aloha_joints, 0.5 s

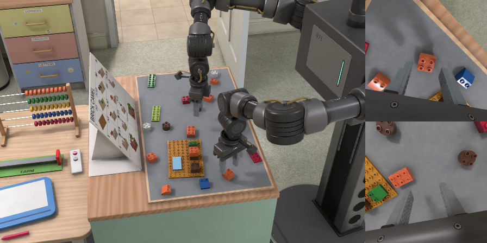R joints 100 33 -115 109 -69 2 20, 495 -246 895, 0 0 -100, -58 -82 0, 48. L joints 93 6 -110 94 -70 2 104, 495 52 864, 0 0 -100, 96 29 0, 48. Torso joints 732. Base. Camera 1001 1051 2035, -24 -72 -65, -94 34 -2
[1.628, 0.099, -1.921, 1.632, -1.221, 0.037, 1.822, 0.43, 1.749, 0.580, -2.008, 1.900, -1.203, 0.030, 0.341, 0.43, 0.732, 0.000, 0.000, 0.000]

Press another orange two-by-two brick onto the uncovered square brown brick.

[1.624, 0.100, -1.923, 1.630, -1.218, 0.034, 1.819, 0.43, 1.752, 0.962, -2.078, 2.056, -1.210, -0.067, 0.354, 0.43, 0.734, 0.000, 0.000, 0.000]
